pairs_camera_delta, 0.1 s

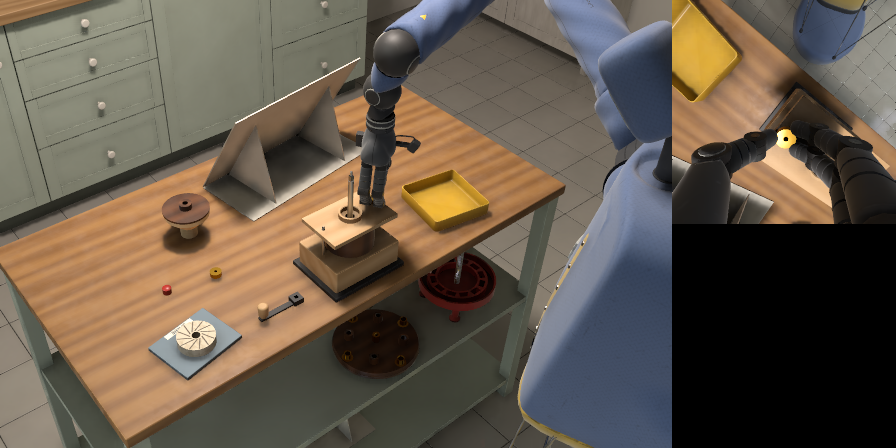R 89 -66 1791, -1 76 64, -29 61 -73, 15, tips 0 -20 175, 15 17 176, -15 18 176. Camera 2122, 1 -76 -64

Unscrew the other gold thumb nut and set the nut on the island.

position x=-1 y=+0 z=-1 rotation rx=+0.7 ry=-18.3 rz=-15.5 grip=-15 thumb thumb_x=+0 thumb_y=+15 thumb_z=-6 index index_x=+0 index_y=-9 index_z=-3 middle middle_x=+0 middle_y=-10 middle_z=-3
